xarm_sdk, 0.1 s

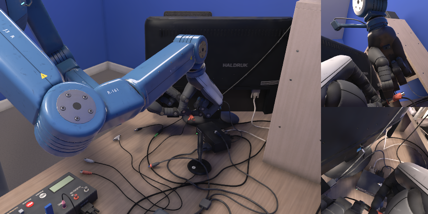R 704 -106 131, -34 9 -94, 93 16 -32, 0, tips 25 52 156, 26 74 157, 10 64 89, -14 62 79, -31 60 72. L 683 -72 141, 85 -8 -52, -52 -14 -84, 0, tips 21 -61 174, 24 -73 175, 9 -64 89, -14 -60 80, -31 -60 72. Camera 480 -973 659, 12 87 -48, 99 -13 0
right.set_servo_cartesian([703.9, -106.4, 131.2, -161.1, -8.1, 97.2])
right.set_gripper_position(0)
right.move_thumb(24.7, 51.6, 155.9)
right.move_index(26.5, 74.1, 156.8)
right.move_middle(9.6, 63.7, 89.3)
right.move_ring(-14.2, 61.6, 79.0)
right.move_little(-31.5, 59.8, 71.6)
left.set_servo_cartesian([682.9, -72.4, 141.4, -121.5, -9.2, -90.1])
left.set_gripper_position(0)
left.move_thumb(21.4, -60.6, 174.0)
left.move_index(23.9, -73.2, 175.4)
left.move_middle(9.3, -64.0, 89.3)
left.move_ring(-14.0, -60.1, 79.6)
left.move_little(-31.2, -59.6, 72.3)

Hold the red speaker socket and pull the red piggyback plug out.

right.set_servo_cartesian([706.1, -114.4, 131.9, -161.2, -8.4, 97.3])
right.move_thumb(28.5, 74.0, 141.2)
right.move_index(29.7, 56.6, 147.0)
right.move_middle(9.5, 63.7, 89.4)
right.move_ring(-14.3, 61.7, 79.0)
right.move_little(-31.7, 59.8, 71.0)
left.set_servo_cartesian([684.0, -71.3, 140.5, -121.5, -9.2, -90.1])
left.move_thumb(24.4, -81.6, 166.0)
left.move_index(27.9, -54.2, 167.4)
left.move_middle(9.2, -64.1, 89.2)
left.move_ring(-14.2, -60.4, 79.1)
left.move_little(-30.7, -59.5, 72.4)
